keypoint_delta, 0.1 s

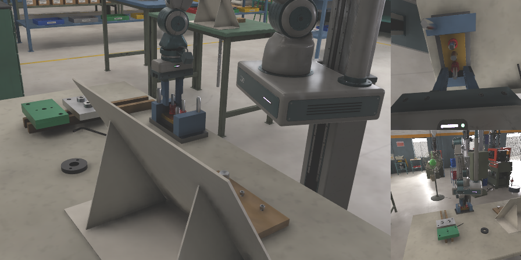R -54 392 1102, 0 100 0, -82 0 -57, 32. Base. Camera 1294, 1 40 92, 100 -3 0

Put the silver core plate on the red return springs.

R492460502500500500500500500 B500500500
